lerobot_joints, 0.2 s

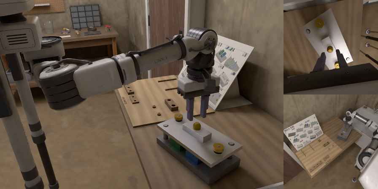R joints 87 99 -81 93 100 -99 98, 648 -342 151, 0 0 -100, -100 2 0, 34. Torso joints 613. Base. Camera 305 -868 519, 28 86 -43, 94 -33 -5
{"j1.pos": 87.3, "j2.pos": 99.2, "j3.pos": -80.9, "j4.pos": 93.2, "j5.pos": 99.6, "j6.pos": -98.5, "j7.pos": 98.3, "grip.pos": 31, "t1.pos": 612.9, "forward.pos": 0.0, "left.pos": 0.0, "turn_left.pos": 0.0}

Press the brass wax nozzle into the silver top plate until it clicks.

{"j1.pos": 89.8, "j2.pos": 102.1, "j3.pos": -77.9, "j4.pos": 96.6, "j5.pos": 103.5, "j6.pos": -100.5, "j7.pos": 100.3, "grip.pos": 31, "t1.pos": 613.2, "forward.pos": -0.1, "left.pos": 0.0, "turn_left.pos": 0.0}
